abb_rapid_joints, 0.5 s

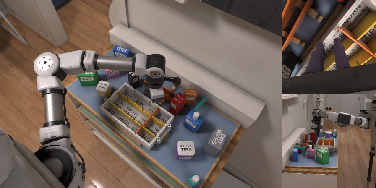R joints -58 103 85 114 77 89 -16, 684 1 117, 0 0 -100, -64 -77 0, 19. Torso joints 595. Base. Camera 319 -255 908, 38 34 -86, 64 -77 -3
MoveAbsJ [-58.5,102.5,85.1,113.8,76.5,89.2,-16.2], vmax, fine, tool0;
g_MoveTo 18.7;
Set_torso [595.0];
Set_base [0.0,0.0,0.0];

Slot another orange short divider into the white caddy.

MoveAbsJ [-51.7,97.8,87.4,95.7,82.2,91.4,39.2], vmax, fine, tool0;
Set_base [0.0,-0.1,0.0];
